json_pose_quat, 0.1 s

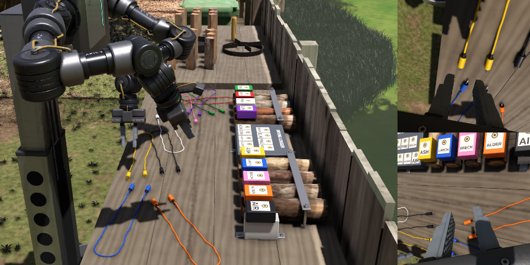R 476 -402 1143, 34 41 -85, 33 -89 -31, 27. L 245 -124 959, 2 -35 -94, 100 5 0, 27. Base. Camera 589 -1634 1701, -6 91 -42, 100 7 0
{"right": {"position": [0.476, -0.402, 1.143], "rotation": [0.190, -0.952, -0.131, -0.202], "gripper": 0.027}, "left": {"position": [0.245, -0.124, 0.959], "rotation": [0.131, 0.676, 0.714, -0.124], "gripper": 0.027}, "base": [0.000, 0.000, 0.000]}

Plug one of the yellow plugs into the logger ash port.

{"right": {"position": [0.477, -0.402, 1.144]}, "left": {"position": [0.244, -0.134, 0.935], "rotation": [0.167, 0.669, 0.707, -0.158]}}
